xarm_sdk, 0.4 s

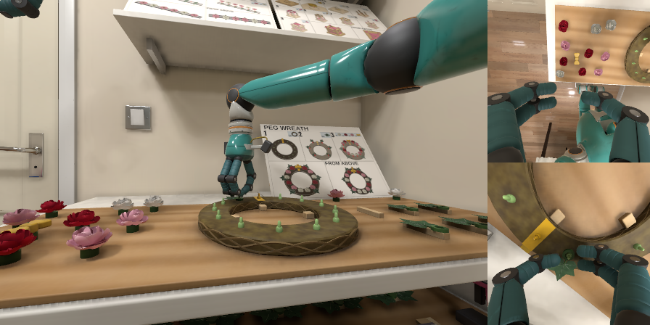R 626 -80 900, 0 0 -100, -77 63 1, 22, tips 0 -20 129, 12 18 130, -12 19 131. L 480 284 1178, 0 0 -100, 0 -100 0, 32, tips 0 25 130, 12 -24 131, -12 -24 131. Base. Head -9 0. Camera 184 -15 980, 99 -16 0, -16 -99 0
right.set_servo_cartesian([625.9, -79.9, 899.6, 179.6, 0.0, -129.3])
right.set_gripper_position(147)
right.move_thumb(0.0, -20.1, 129.2)
right.move_index(11.5, 18.5, 130.0)
right.move_middle(-11.5, 19.2, 131.2)
left.set_servo_cartesian([480.3, 284.3, 1178.2, 180.0, 0.0, 0.1])
left.set_gripper_position(218)
left.move_thumb(0.0, 25.4, 129.6)
left.move_index(11.5, -24.1, 130.6)
left.move_middle(-11.5, -24.1, 130.6)
base.move(0.0, 0.0, 0.0)
head.move(-9.4, 0.0)

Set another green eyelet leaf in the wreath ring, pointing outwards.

right.set_servo_cartesian([613.4, -122.5, 927.7, 179.7, 0.1, -132.8])
right.set_gripper_position(151)
right.move_thumb(0.0, -20.0, 129.2)
right.move_index(11.5, 18.6, 129.9)
right.move_middle(-11.5, 19.3, 131.1)
left.set_servo_cartesian([480.0, 284.3, 1178.5, 180.0, 0.0, 0.1])
left.set_gripper_position(219)
left.move_thumb(0.0, 25.1, 130.0)
left.move_index(11.5, -24.1, 130.5)
left.move_middle(-11.5, -24.1, 130.5)
